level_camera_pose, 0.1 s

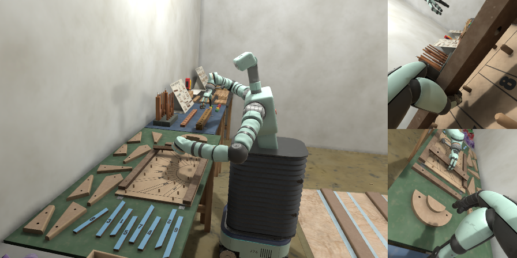R 105 444 1800, 0 100 0, -54 0 -84, 81, tips 13 -10 103, 18 89 104, 3 90 105. L -57 614 1394, -16 87 46, -4 46 -89, 0, tips 13 -39 102, 17 -45 104, 3 -43 104. Base. Camera 638, 1 32 95, 100 -4 0
R526611700500600500446500416081t500500500i500500500m500500500 L486654598484587546496546411000t500500500i500500500m500500500 B500500500

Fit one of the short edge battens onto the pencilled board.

L486655598484587546497546411000t504488495i500513495m500503498
